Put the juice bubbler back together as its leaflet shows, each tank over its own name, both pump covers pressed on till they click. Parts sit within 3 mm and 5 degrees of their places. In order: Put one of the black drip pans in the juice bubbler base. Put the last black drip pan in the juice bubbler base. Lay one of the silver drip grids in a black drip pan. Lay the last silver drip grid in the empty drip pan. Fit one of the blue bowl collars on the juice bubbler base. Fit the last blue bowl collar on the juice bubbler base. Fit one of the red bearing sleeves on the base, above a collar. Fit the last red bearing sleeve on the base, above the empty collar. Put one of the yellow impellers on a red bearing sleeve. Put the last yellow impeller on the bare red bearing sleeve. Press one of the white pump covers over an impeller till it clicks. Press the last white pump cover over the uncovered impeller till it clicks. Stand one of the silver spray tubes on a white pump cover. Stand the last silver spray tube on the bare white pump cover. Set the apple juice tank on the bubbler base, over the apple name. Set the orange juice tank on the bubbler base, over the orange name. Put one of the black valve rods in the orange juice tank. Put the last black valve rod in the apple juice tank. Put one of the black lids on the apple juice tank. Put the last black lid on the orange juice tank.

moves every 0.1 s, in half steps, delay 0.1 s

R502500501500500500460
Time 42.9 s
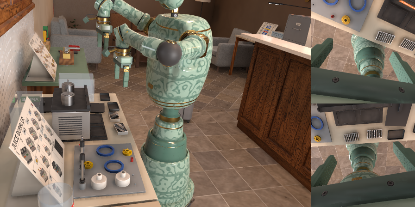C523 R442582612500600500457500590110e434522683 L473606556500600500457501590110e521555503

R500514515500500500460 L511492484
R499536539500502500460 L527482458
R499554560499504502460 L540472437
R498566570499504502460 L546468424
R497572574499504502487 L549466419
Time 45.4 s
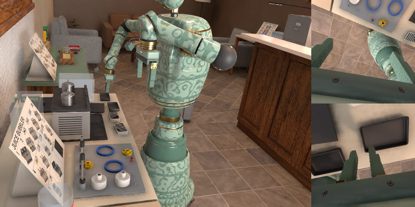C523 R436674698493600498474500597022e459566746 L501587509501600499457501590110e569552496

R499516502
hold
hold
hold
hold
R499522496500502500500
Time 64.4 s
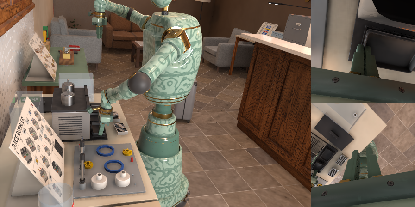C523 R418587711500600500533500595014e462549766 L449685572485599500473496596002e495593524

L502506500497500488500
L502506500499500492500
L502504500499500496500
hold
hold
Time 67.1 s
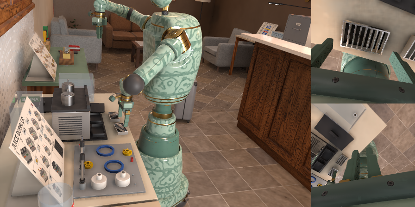C523 R418587711500600500533500595014e462549766 L475677598493600497463501593110e489598533

L498524502500500502500
L498546502500502502500
L500548500
L500538500
L500522500
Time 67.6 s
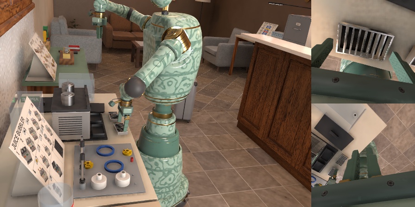C523 R418587711500600500533500595014e463549766 L474686598493600496464501593110e491603535

hold
hold
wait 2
L500500500500500500460
L500500500500500500460
L502498500500500500460
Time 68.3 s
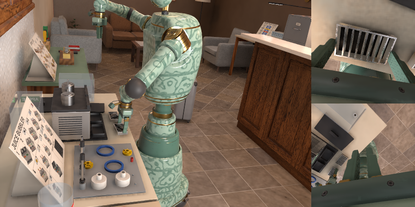C523 R418587711500600500533500595014e463549766 L474687598492600497464500593101e491603535

L502498500500500500490
L498486498500500500490
L491460495500502502490e487476488
L472442484498502504500e480460481
L447438469496504503500
L426440463494506503500
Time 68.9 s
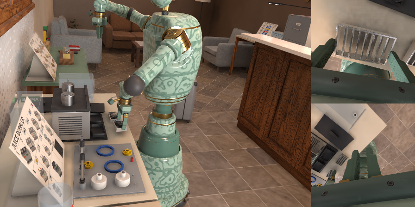C523 R419587711500600500533500595014e462549766 L471680597491599496465500594101e489598533

L416444461493508505500
L414462461493506505500
L412488461495506505500
L431518469495506505500
L466542484
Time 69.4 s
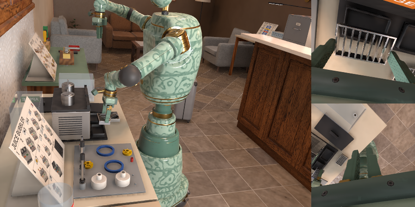C523 R418587711500600500533500595014e462549766 L447669585486599491471505596101e484588530

L492540497
L500520500
hold
L502500500
hold
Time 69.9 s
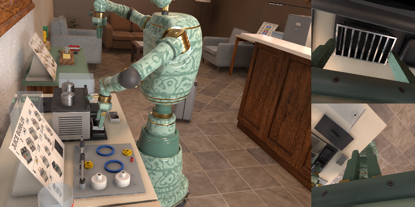C523 R418587711500600500533500595014e462549766 L445676584485598490472505596101e484591532

hold
L502510500
L502520500
L502520502500500498500
L502512502
L503504504
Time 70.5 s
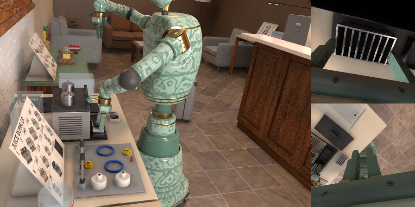C523 R418587711500600500533500595014e462549766 L445680584486599490472505596101e484593533

L505500507e493498505
L505500507
L501500504
L502506502505500495500
L500512500511500489500
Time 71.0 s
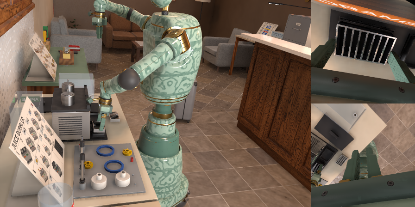C523 R418587711500600500533500595014e462549766 L446680585486599491472505596101e484593534

L498514498511500491500
L496512498507500495500
L498506498
hold
hold
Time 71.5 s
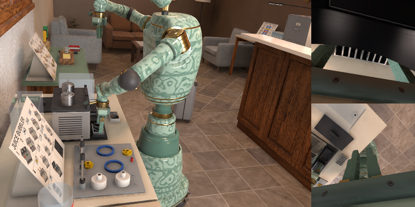C523 R418587711500600500533500595014e462549766 L445684585492600497472501596101e484594534

L500500498500500500510
hold
hold
hold
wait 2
L501476506
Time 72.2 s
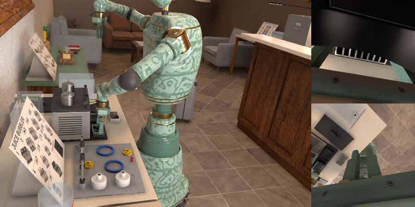C523 R418587711500600500533500595014e462549766 L445684585492600497472501596110e484594534

L502454516
L505450541
L512458568
L522468583500502500500
L531478589
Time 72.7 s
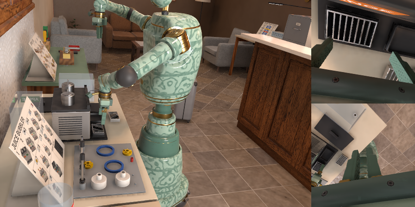C523 R418587711500600500533500595014e462549766 L447673596492600497472500596110e480591536

L537486589500502500500
L537492589e466510562
L533496591
L529496592500502498500
L527502590
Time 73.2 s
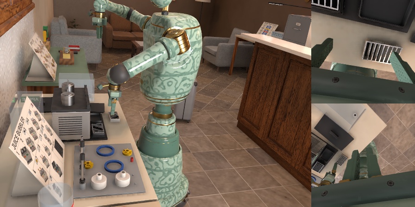C523 R418587711500600500533500595014e462549765 L456670620492600497474501597110e472594552

L524512582500502500500
L516526552
L507536523
L501526506
hold
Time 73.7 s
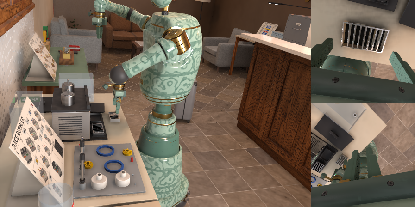C523 R418587711500600500533500595014e462549765 L460677635493600497475501597110e470600568

hold
hold
L498524498502496502500
L496548500502492502500
L498550500
L500538500500498500500
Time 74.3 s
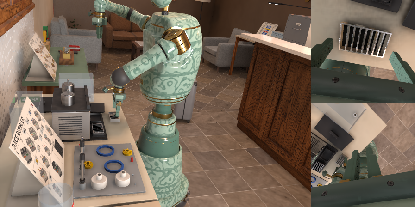C523 R418587711500600500533500595014e462549766 L459682635492600498472500596110e472603569

L502520500
L502506500
hold
hold
L500498500500500500460
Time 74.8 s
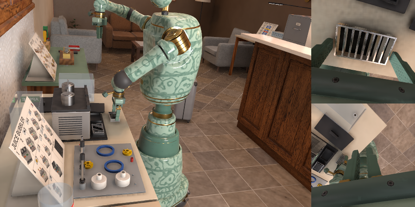C523 R418587711500600500533500595014e462549766 L460688635492600497471500596110e474606570

L500498500500500500460
L500500500500500500460
L500500498500500500490
L500496498500500500490
L496474498500500502490
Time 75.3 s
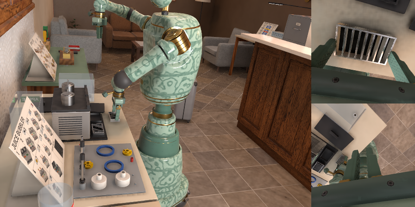C523 R418587711500600500533500595014e462549766 L459687635492600497471500596101e474606570

L489448493
L470434478498500504500
L450432466494500503500
L433440457494500503500
L423454456493502505500
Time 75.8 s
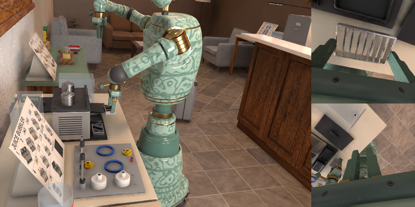C523 R418587711500600500533500595014e462549766 L451673629489599495471502596101e469598565

L421480456493502505500
L427506457495500505500
L455532472497500506500
L485544490e506516513
L500530500e504510513
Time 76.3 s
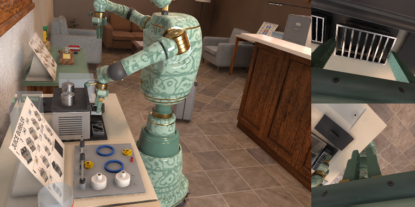C523 R418587711500600500533500595014e462549766 L434675620485598491472505596101e468595563

L502510502e501504504
L502502500500500500500
hold
hold
L502508500
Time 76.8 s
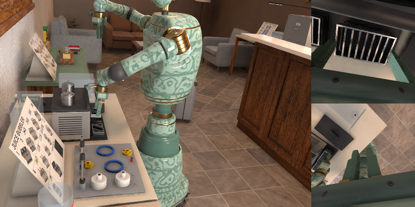C523 R418587711500600500533500595014e462549766 L434676620485598491472505596101e468595563

L500518500
L500518500498500500500
L502512502
L503506504500500500500
L505502509
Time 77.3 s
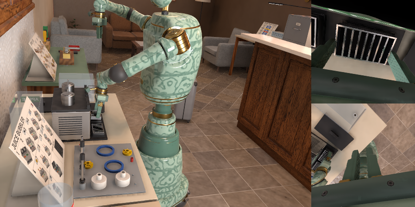C523 R418587711500600500533500595014e462549766 L434680620485598490472506596101e469597565

L505500509
L503500504502500498500
L502506500507500495500
L500512498509500491500
L498514498509500491500
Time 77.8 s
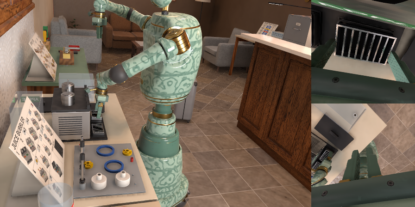C523 R418587711500600500533500595014e462549766 L435682621489599494472503596101e470599565

L496512498507500493500
hold
L500500498502500500500
hold
hold
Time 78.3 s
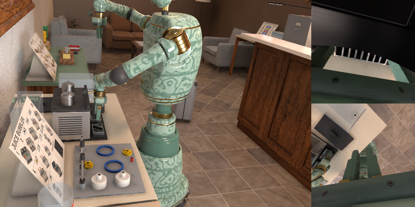C523 R418587711500600500533500595014e462549766 L434684621492600497473500596101e470599565

L500500500500500500510
hold
hold
hold
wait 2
L507478489
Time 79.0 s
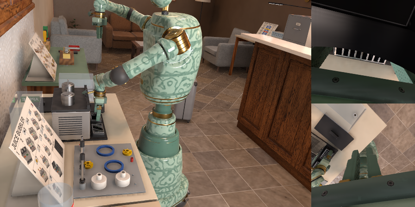C523 R418587711500600500533500595014e462549766 L434684621492600497473500596110e471599565

L515458474
L527458445
L540470420500500498492
L548476407
L550480405
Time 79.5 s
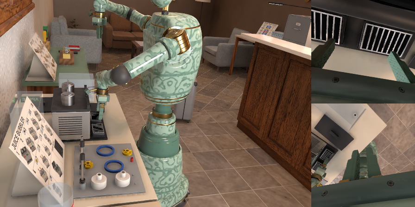C523 R418587711500600500533500595014e463549766 L441675607492600498472500596102e473595550

L548484407500500496500
L548486405
L548486403499500496500e558468424
L546488403499500496500e561466429
L541492400500500496500
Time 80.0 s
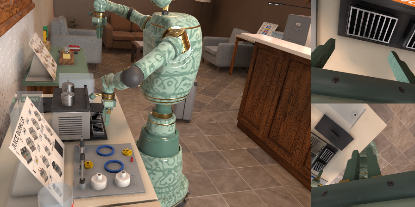C523 R418587711500600500533500595014e463549766 L454671582494600498472500596102e487588527

L537498398
L535500399500500496500
L533500399
L531500397
L531500397500500498500
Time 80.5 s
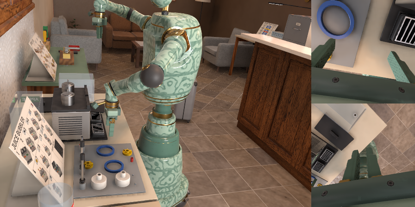C523 R418587711500600500533500595014e463549766 L464670554497600499473500596102e508580512

L529500399
L529500397500500496500
L529502397
L529504399
L528508401498500498500
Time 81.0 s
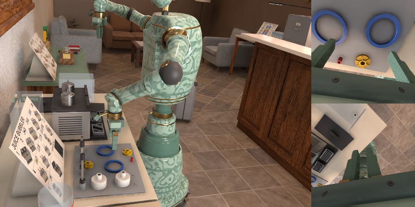C523 R418587711500600500533500595014e463549766 L472671526499600500473500596102e525574506

L528514407e521488496
L518528436
L510536467
L503526488
hold
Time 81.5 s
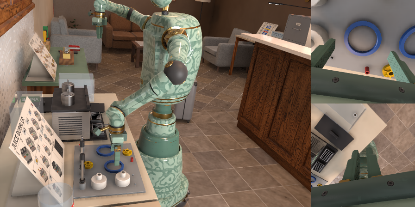C523 R418587711500600500533500595014e463549766 L477678509501600500473500596102e529573505

L500500500500500500500
L502498502
L500502502
L500524500500502498500
L500548502
